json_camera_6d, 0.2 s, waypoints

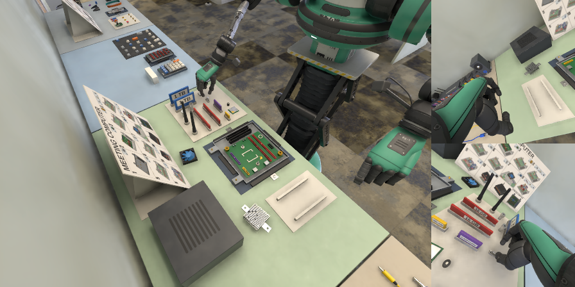R -42 -231 1012, -3 66 75, -84 40 -38, 8, tips 15 30 124, 15 64 125, 6 44 74, -10 40 66, -21 39 60. L 361 74 540, 4 61 79, 74 -55 39, 24, tips 17 -20 107, 16 -74 108, 6 -44 74, -10 -40 66, -21 -39 59. Base. Camera 703, -5 -61 -79
{"right": {"position": [-0.042, -0.231, 1.012], "rotation": [0.549, 0.639, -0.538, -0.835, 0.396, -0.382], "gripper": 0.008, "thumb": [0.015, 0.030, 0.124], "index": [0.015, 0.064, 0.125], "middle": [0.006, 0.044, 0.074], "ring": [-0.010, 0.040, 0.066], "little": [-0.021, 0.039, 0.060]}, "left": {"position": [0.361, 0.074, 0.540], "rotation": [-0.674, -0.565, 0.476, 0.737, -0.552, 0.390], "gripper": 0.024, "thumb": [0.017, -0.020, 0.107], "index": [0.016, -0.074, 0.108], "middle": [0.006, -0.044, 0.074], "ring": [-0.010, -0.040, 0.066], "little": [-0.021, -0.039, 0.059]}, "base": [0.000, 0.000, 0.000]}

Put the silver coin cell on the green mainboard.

{"right": {"position": [-0.042, -0.228, 1.015], "rotation": [0.550, 0.643, -0.533, -0.835, 0.398, -0.381], "gripper": 0.009, "thumb": [0.015, 0.031, 0.124], "index": [0.015, 0.063, 0.125], "middle": [0.006, 0.044, 0.074], "ring": [-0.010, 0.040, 0.066], "little": [-0.021, 0.039, 0.060]}, "left": {"position": [0.361, 0.074, 0.540], "rotation": [-0.674, -0.565, 0.476, 0.737, -0.552, 0.389], "gripper": 0.025, "thumb": [0.017, -0.019, 0.107], "index": [0.016, -0.074, 0.108], "middle": [0.006, -0.044, 0.074], "ring": [-0.010, -0.040, 0.066], "little": [-0.021, -0.039, 0.059]}, "base": [0.000, 0.000, 0.000]}
